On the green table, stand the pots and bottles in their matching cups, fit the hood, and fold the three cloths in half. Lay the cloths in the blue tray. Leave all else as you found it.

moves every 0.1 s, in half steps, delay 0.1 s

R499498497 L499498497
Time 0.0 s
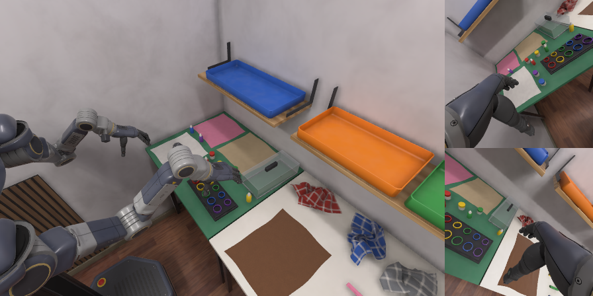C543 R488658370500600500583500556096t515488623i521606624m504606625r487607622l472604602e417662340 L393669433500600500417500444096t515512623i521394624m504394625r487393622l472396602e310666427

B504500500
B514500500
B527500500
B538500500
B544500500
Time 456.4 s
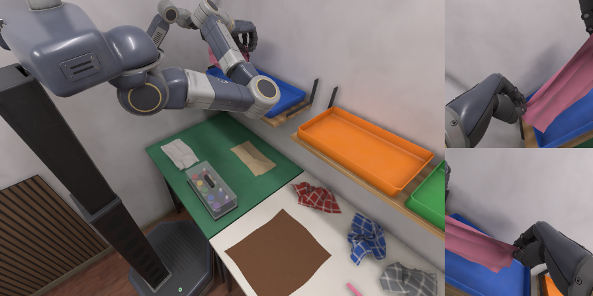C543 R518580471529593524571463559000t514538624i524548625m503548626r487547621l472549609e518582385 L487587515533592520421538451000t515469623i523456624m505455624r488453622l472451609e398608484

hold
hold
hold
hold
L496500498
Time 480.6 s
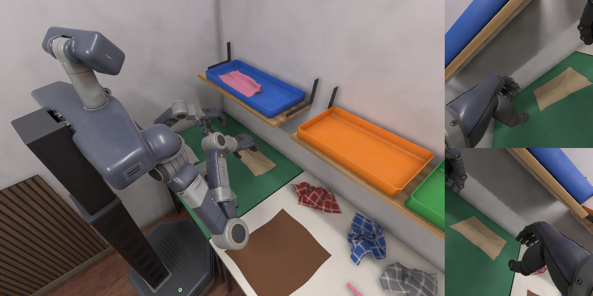C543 R514673424521596518574472561047t516516624i521577625m504578625r488578621l473580610e494669331 L484673468524596514418528449046t515484624i521423625m504422625r487422621l473420610e394683464

R497504501 L498504499
R497516501e501516503 L498514499e500516500
R498532499e502532501 L497532501e500534500
R498544499e498544499 L497544501e498544499
R498548499e495544497 L498548499e496546496
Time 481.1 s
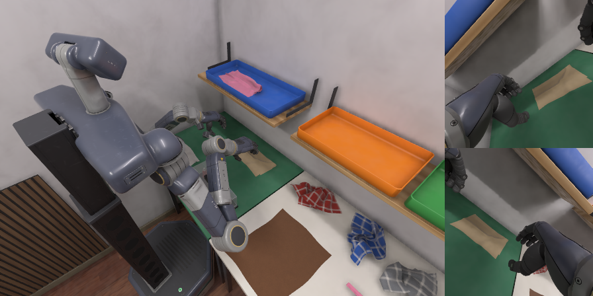C543 R514678424521596518574472561047t516516624i521577625m504578625r488578621l473580610e494673330 L484678469524596514418528449046t515484624i521423625m504422625r487422621l473420610e394687463

R498546499e496544498 L496546498e496544496
R496536498e503540504 L496538498e501540503
R496522500e512532508 L497522501e509530509
Re510514507
hold
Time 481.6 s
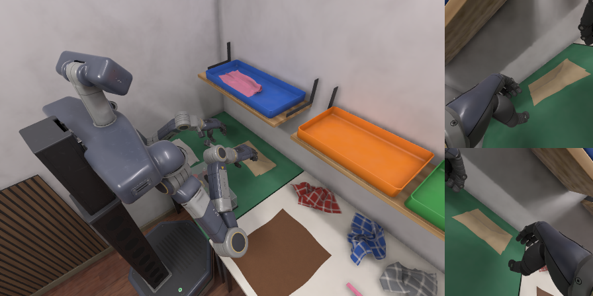C543 R513688424521596518574472561047t516516624i521577625m504578625r488578621l473580610e494684331 L484688469524596514418528449046t515484624i521423625m504422625r487422621l473420610e394698464

hold
hold
R498500499 L498500499
R500502500t499505500i500495500m500495500r500495500l500497500 L500502500t500494500i500505500m500505500r500505500l500506500
R502504501 L502504501l500508500
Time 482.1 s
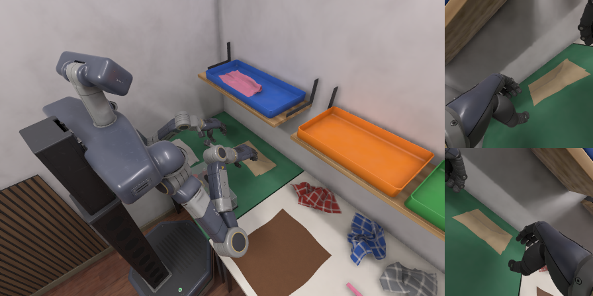C543 R513688424521596518574472561046t515516624i521577625m504577625r488578621l473580610e494684331 L484688469524596514418528449046t515484624i521423625m504423625r487422621l472420610e394698464

R505508503499500502500t500504500i500495500m500495500r500495500l500497500 L504508504499500502500i500505500m500505500r500505500l500503499
R510514507t500504500i500496500m500496500r500496500l500497500 L510514507t500499500i500501500m500501500r500504500l500503499
R515520510497500501500l500497500 L515520510499500502500t500492498i500504499m500502499
R521524513496500503500t500501500m500499500l500496500 L521526513498500504500t500499500i500501500m500501500
R523530516496500504500t501507499i500496499m500497499 L525530517497500505500t500492498i500505499m500503499
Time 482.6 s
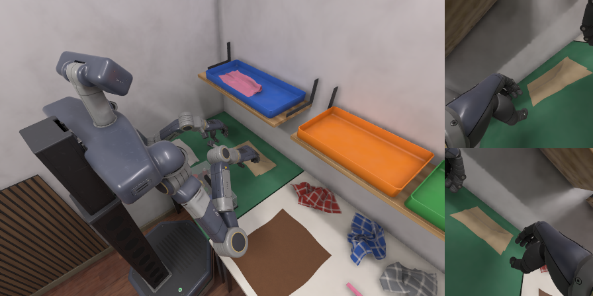C543 R517692426520597516574475562033t515522624i521570625m504570625r488571621l472575610e494685331 L488692470522597514418526449031t515475624i521430625m504428625r487429621l472427609e395698464

R529536519496500504500t500501500i500499500m500499500 L529534519497500505500t500500501i500500501m500500501
R532538521496500504500i500501500m500501500 L530538520497500505500t500492499i500504500m500502500
R534536522496500504500m500501500 L534538522496500504500t500504501i500499500m500500501
R536534522497500505500 L538536523496500504500
R538532526497500505500e522490518 L539532524497500505500
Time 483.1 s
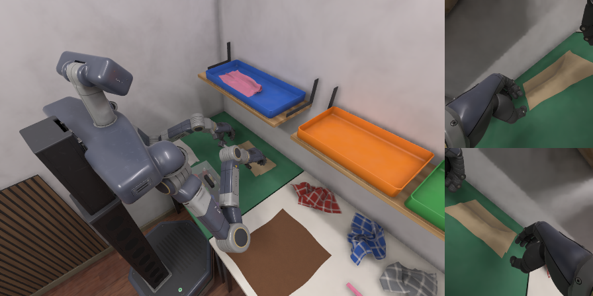C543 R526702432515598512575481563031t515524624i521570625m504570625r488571621l472573610e496685334 L497702476516598510417519448026t515472624i521432625m504430625r487429621l472428609e398696466

R540526527496500504500 L540526527497500505500
R540522527496498504500 L542522528496500504500
R540518527496498504500 L541518530496500504500
R539514529496500504500 L538514526497500505500
R536512527496500504500 L537512525497500505500
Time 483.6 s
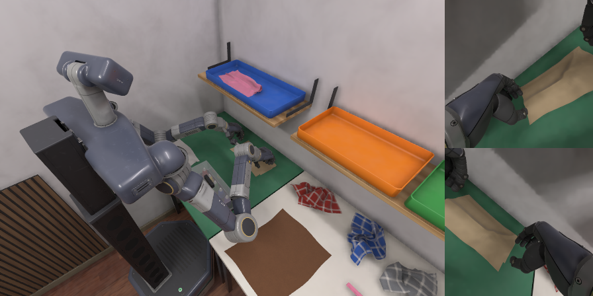C543 R537710439509599507576488564031t515524624i521570625m504570625r488571621l472573610e503682341 L509710484510599507416512448031t515476624i521431625m504430626r487429621l472428609e406690469

R532512525498500504500 L535512524496500503500
R531510522498500504500e521482524 L531510522496500503500
R530510520496500503500 L529510522498500504500
R526508520496500503500 L528508521498500504500
R522508518 L525508517
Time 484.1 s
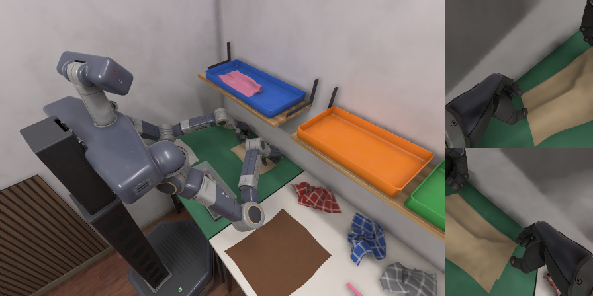C543 R547713445505600504576494565031t515524624i521570625m504570625r488571621l472573610e509677349 L518713490505600504415506447031t515476624i521431625m504430626r487429621l472428609e416682471

R523506516499498502500 L521506515499500502500
R520506514 L518506513499500502500
R516504513499500502500 L516506513499500502500
R512504511 L512504511499500502500
R511504510497500501500 L511502510
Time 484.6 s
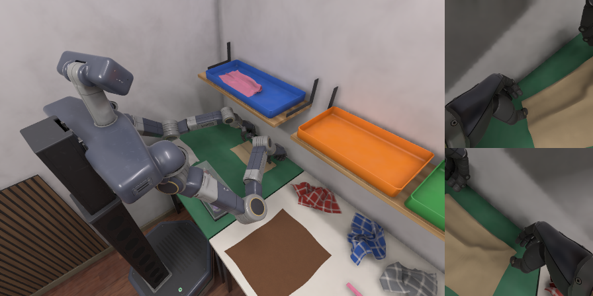C543 R553715450502600502576497565031t515524624i521570625m504570625r488571621l472573610e512675355 L525715494502600502415503447031t515476624i521431625m504430626r487429621l472428609e422676471

R508502506 L510502507499500502500
R506500505 L506502505
R503500504500500500500 L503500504
R502500501 L501498503
hold
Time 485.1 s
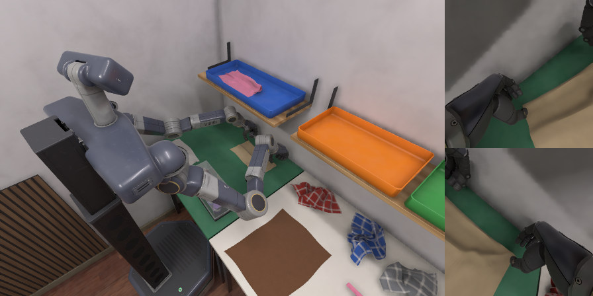C543 R555716451501600501576498565031t515524624i521570625m504570625r488571621l472573610e513674358 L527716496501600502415502447031t515476624i521431625m504430626r487429621l472428609e426672471

hold
hold
R497500501 L497502501
R497504501 L497504501
R498508504 L499508502
R498512504 L499512502
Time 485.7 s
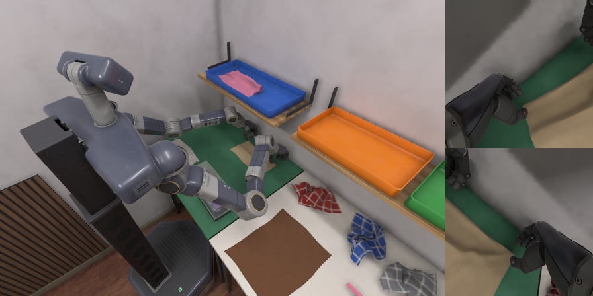C543 R556717452502600501576498565031t515524624i521570625m504570625r488571621l472573610e513674358 L528717496501600502415502447031t515476624i521431625m504430626r487429621l472428609e426672470

R499512502 L501510503
R499510502 L499508502
R496506503e504494504 L499506502
R496504503e504494504 L500506500
hold
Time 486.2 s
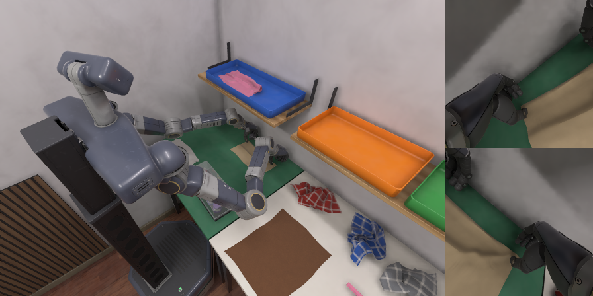C543 R556720453502600501576498565031t515524624i521570625m504570625r488571621l472573610e513674359 L528720497501600502415502447031t515476624i521431625m504430626r487429621l472428609e427672470

hold
hold
hold
L496498500t499509500i500507500m500507499r500507500l500508500
Lt497520500m499507501r499507502l498508501
Li500507500m499507501r499507501l498507501
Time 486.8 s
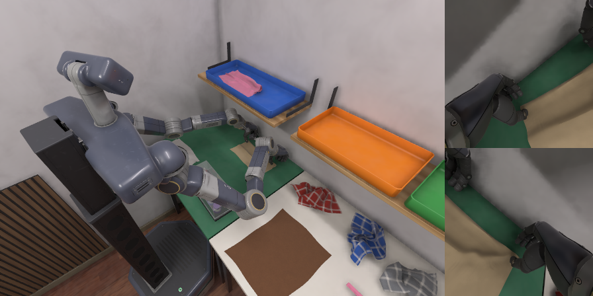C543 R556720453502600501576498565031t515524624i521570625m504570625r488571621l472573610e513674359 L528720497501600502415502447032t515481624i521434625m504434625r487433622l472432609e427671469

Li500507500m500508500r500508500l500507500
Li500507500m501509499r501509499l502508500
Lt500501500i500507500
Li500504500
hold
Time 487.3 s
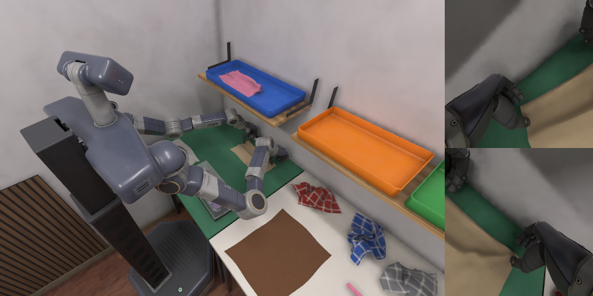C543 R556720453502600501576498565031t515524624i521570625m504570625r488571621l472573610e513674359 L528720497501600502415502447036t512496624i521445625m504445626r487444622l472443610e427671469

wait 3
Rt499490500i500492500m500492500r500493500l500493500
Rt497481500i501493500m500493501r499493502l499490500
Ri501493500m500493501r499493501l499490500
Ri500493500m500492500r500492500l500491500
Ri500493500m500492499r501491499l501494500
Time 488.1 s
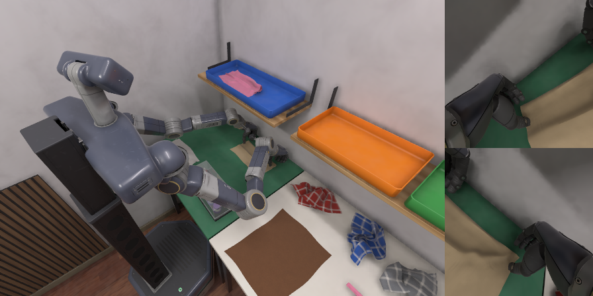C543 R556720453502600501576498565040t513508624i521563625m504563626r487564623l471563610e513674359 L528720497501600502415502447035t512496624i521446625m504445626r487445622l472443610e427671469

Ri500493499
Ri500496500
Rm500499500
hold
hold
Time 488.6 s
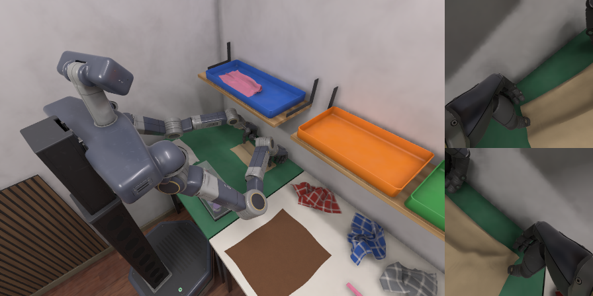C543 R556720453502600501576498565035t512505624i521554626m504555625r488555622l472557610e513674359 L528720497501600502415502447035t512496624i521446625m504445626r487445622l472443610e427671469

hold
R498500499 L496500500
R498504499 L496504500
R496508498 L497508501498500499500
R496510500 L496510500
R497510501 L496510498
R497508501 L496508498
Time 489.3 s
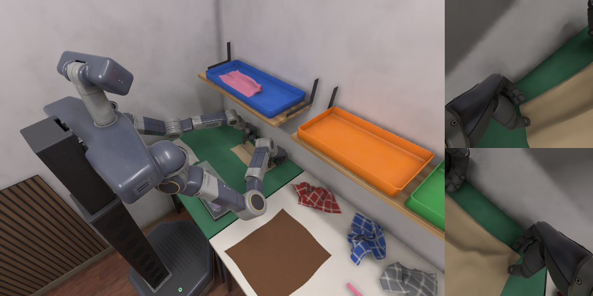C543 R556722452502600501576498565034t512505624i521554626m504554625r488555622l472557610e512675359 L528722497501600501415502447035t512496624i521446625m504445626r487445622l472443610e427672469

R498504499 L497506501
R496502498 L497504501
hold
hold
hold
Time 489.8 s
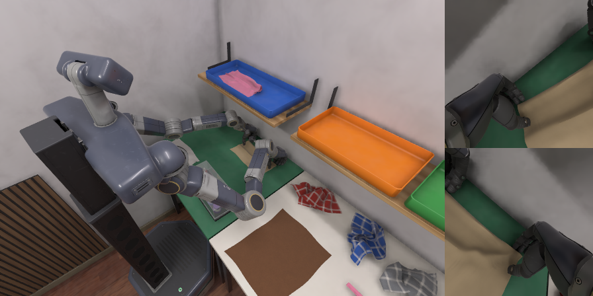C543 R556724452502600501576498565034t512505624i521554626m504554625r488555622l472557610e512676359 L528724497501600501415502447035t513496624i521446625m504445626r487445622l472443610e427672469

Lt503475500
hold
R497500501500500500500
hold
hold
hold
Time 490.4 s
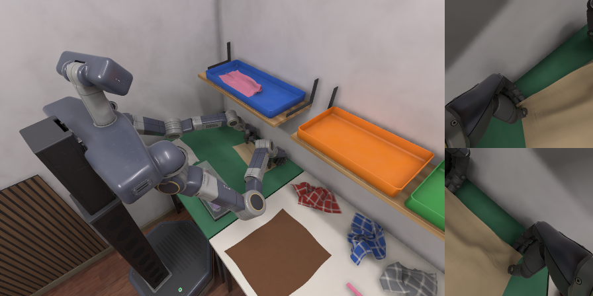C543 R556724452501600501576499565034t512505624i521554626m504554625r488555622l472557610e512675359 L528724497501600501415501447014t515475625i521446625m504445626r487445622l472443610e427672469

R498500499
hold
hold
Rt503517500
Rt504524500
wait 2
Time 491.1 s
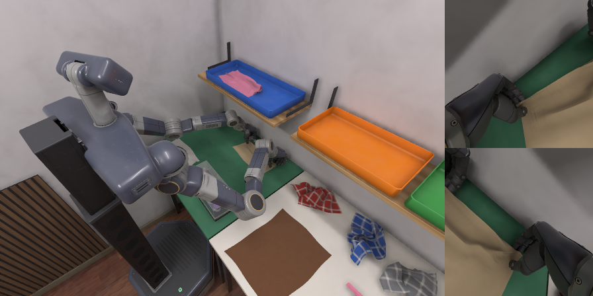C543 R555724452501600501576499565020t514519625i521554626m504554625r488555622l472557610e512675359 L528724497501600501415502447012t515473625i521446625m504445626r487445622l472443610e427672469

hold
hold
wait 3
Rt500508500i500495499m500495500r500494500l500494500 Lt500492500i500505500m500505500r500505500l500506500
R499500502
Rt500508500i500495500m500495500r500494499l501493499 L497500501t500492500i500506499m500506500r500506500l500506499
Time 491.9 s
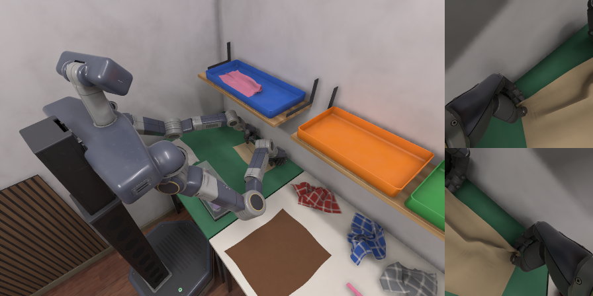C543 R555724452501600501576499565011t515527625i521553625m504553625r488553622l472556610e512675359 L528724497501600501415502447010t515472625i521447626m504447626r487446622l472445610e427672469

Rt500509500i500496500m500496500r500496499 Lt500492499i500505498m500505499r500505500
Rt500506499i499500500m500499500 Lt500491499i500503499m500504499
Rt501515496i499495498m500497499r500499500 Lt500493498m500502498
Rt502523492i499491496m501494497 Lt501486496i499506498m500505498
Rt503527491i499490496m501493497 Lt502478492i498510495m501507496
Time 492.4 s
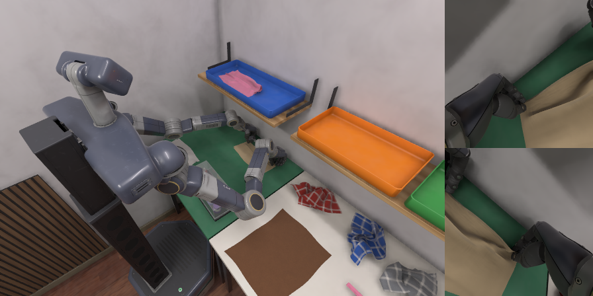C543 R555723452501600501576499565001t515532626i521547625m504548626r488547621l473549609e512675359 L528723497502600501415502447000t515466625i522452625m504451626r487453622l472451609e427672469

Lt502476491i498511495m501508496
R502502501
Ri498489495 L497504501
hold
hold
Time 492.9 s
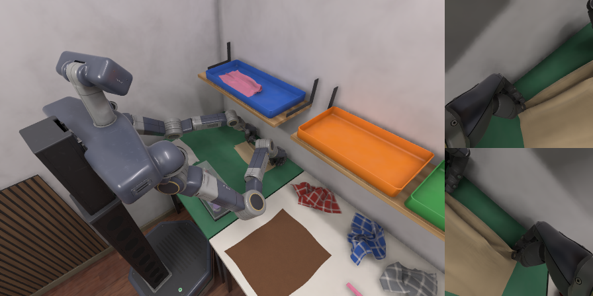C543 R556724452501600501576499565000t515534626i520549625m504547626r488547621l473549609e512675359 L528723497502600501415502447000t514464625i520451625m504452626r487453622l472451609e427672469

L497504501
R502502501
hold
L499504502
hold
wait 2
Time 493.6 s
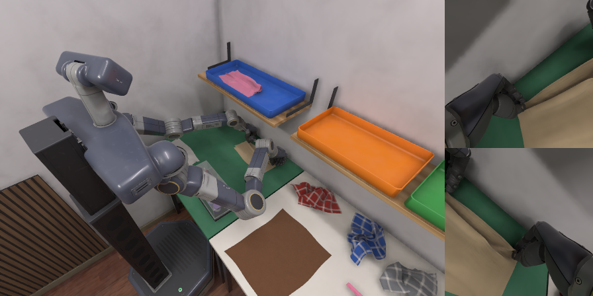C543 R556724453501600501576499565000t514534625i517550625m504547625r488547621l473549609e512675359 L529723497502600501415502447000t514464625i520451625m504453625r487453622l472451609e428671469

R500500500 L495502502
R500496500 L496498500
R498492499 L496494500
R497486496 L494490499
R496482496 L490484497
R493480496 L491482496501498498500
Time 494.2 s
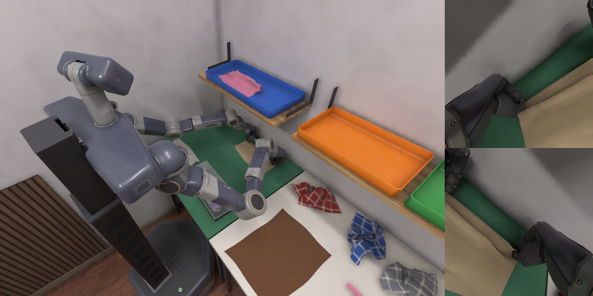C543 R556722452501600501576499565000t514535625i517550625m504547625r488547621l473549609e512675359 L528722497501600501415502447000t514462624i520450625m505454625r487453622l472451609e427672469

R493480496501500498500 L491482496
R493480496 L493480496m500504498
R495482497 L493480496
R495482497 L493482496e495496511
R493482496 L492484498i500510496m500501498r500496500l500496500e495496511
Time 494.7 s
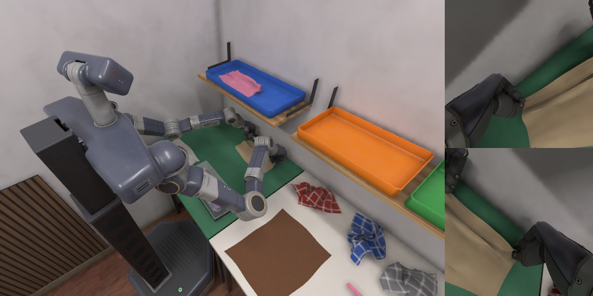C543 R555718452502600502576498565000t514535625i517550625m504547625r488547621l473549609e513674357 L527718496502600501415502447000t514458623i520451625m504454624r487453622l472451609e425673470

R493482496501500498500 L492482498501500498500
R493482496 L493482496
R495486497 L493486496t502493497i498506497m501500499
R496488498 L495490497t501502501i499501500m500498501
R496492498 L496494500t501502500m500498501
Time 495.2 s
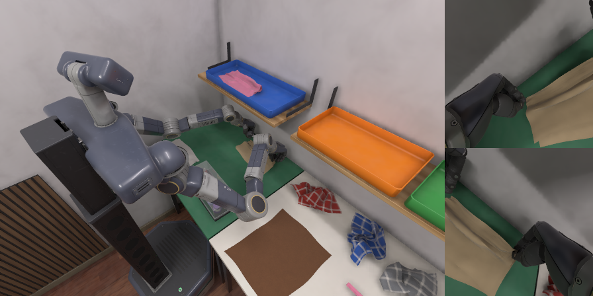C543 R554713451503600502576497565000t514535625i517550625m504547625r488547621l473549609e513674356 L525713495503600502415503447000t514456623i522450625m504452624r487450622l472447609e424674472

hold
hold
R497498501
Re503494499
hold
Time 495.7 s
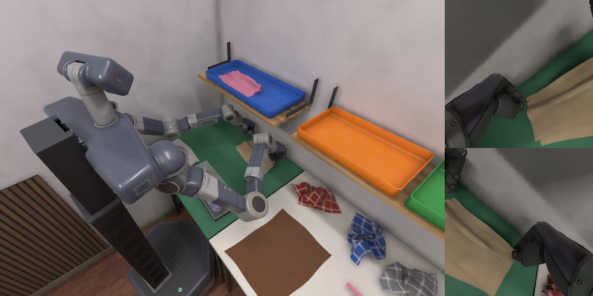C543 R554712451503600502576497565000t514535625i517550625m504547625r488547621l473549609e513673356 L525713495503600501416503447000t514459623i522450626m504450625r487450622l472447609e423674472

hold
L503500499500502500500r500499500
L507504499t501502500i500497500m500497500r500496500l500497501
L516508499500502500500t500508501i500490501m500489501r500490500l500492501
L523508498499504502500t501511501i500486501m500488500l500489500
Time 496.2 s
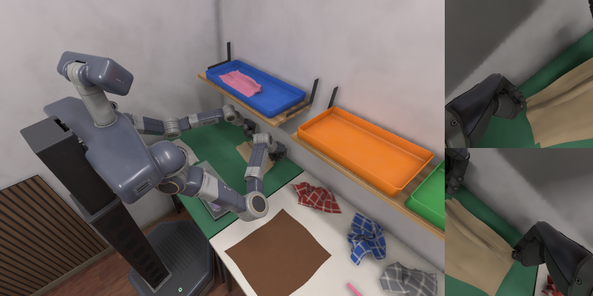C543 R554712451503600502576497565000t514535625i517550625m504547625r488547621l473549609e513673356 L527714495503600501415503447000t514461623i522449626m504449625r487447622l472445609e424673472

L521508497i499489500m500489500r500492499
L516508499500502500500r500494500l501493500
L511506501
L505502498500502500500
L500500500r500499500
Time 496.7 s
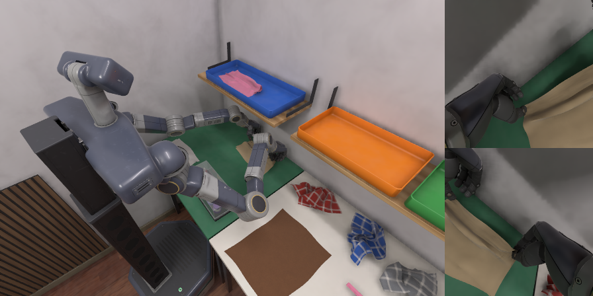C543 R554712451503600502576497565000t514535625i517550625m504547625r488547621l473549609e513673356 L532716495501600501414501449020t515471624i521436626m504435625r487436622l473433610e430667469

hold
hold
L496498498
Lt498510500i500506499m500508500r500507500l500507500
Lt498516500i501507500m500507501l500509500
Li501507500m500508500r500508500l500509500
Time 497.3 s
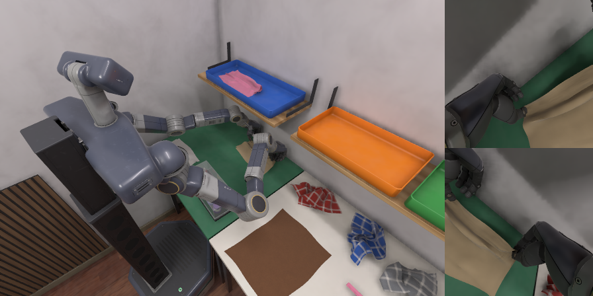C543 R554712451503600502576497565000t514535625i517550625m504547625r488547621l473549609e513673356 L533716495501600501413501450022t514476624i521439625m504440625r487439622l473437610e431666469

Lt499507500i500506500r500505500
hold
hold
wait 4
L496500500
L496504500
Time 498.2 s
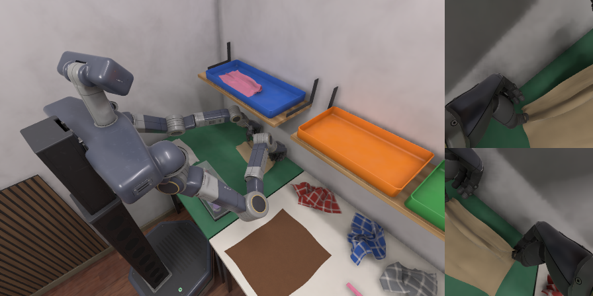C543 R554712451503600502576497565000t514535625i517550625m504547625r488547621l473549609e513673356 L533716495501600501413501450026t513486624i521446625m504445625r487445622l473443610e431666469

L496510498
L496512498
L496514498
L496514498
L496514498
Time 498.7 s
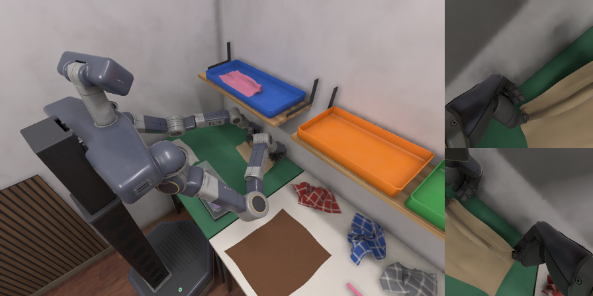C543 R554712451503600502576497565000t514535625i517550625m504547625r488547621l473549609e513673356 L532720495501600501413501450026t513486624i521446625m504445625r487445622l473443610e431667468

L496514498
L496512498
L496508500
L496506500
hold
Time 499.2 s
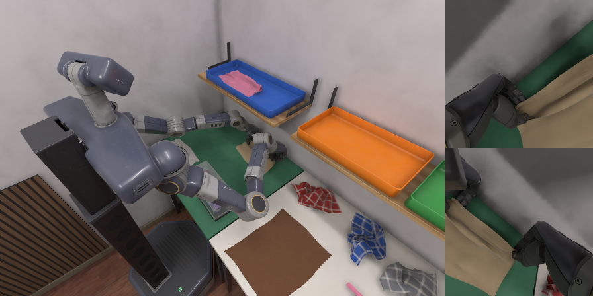C543 R554712451503600502576497565000t514535625i517550625m504547625r488547621l473549609e513673356 L533723495501600501413501450026t513486624i521446625m504445625r487445622l473443610e431668467

hold
hold
Lt502483500
Lt502482500
L497502501499500497500
L497502501
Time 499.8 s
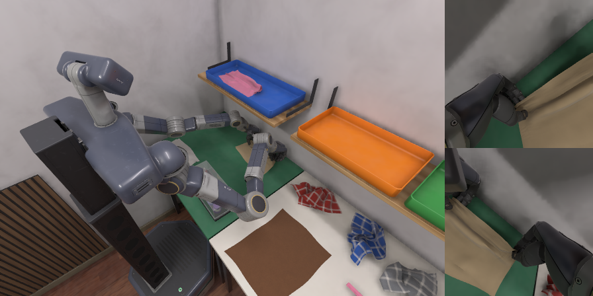C543 R554712451503600502576497565000t514535625i517550625m504547625r488547621l473549609e513673356 L532724495501600501413501450015t514476625i521446625m504445625r487445622l473443610e432667467

hold
hold
Lt501498500
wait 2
Lt501493500i500505500m500505500r500506500l500506500
L497502501
L499502502t500492500i500506499m500506500r500506500l500506499
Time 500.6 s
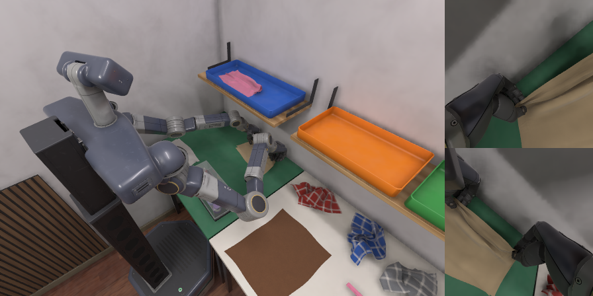C543 R554712451503600502576497565000t514535625i517550625m504547625r488547621l473549609e513673356 L532724495502600500413502450008t515470625i521447626m504446625r487447622l472445610e431668467

Lt500492500i500504499m500505500
Lt500496499m500501500
L497502501t501486496i499507497m501504498l500501500
Lt502477492i498511495m501507496
L497502501t503472489i498512494m501509496
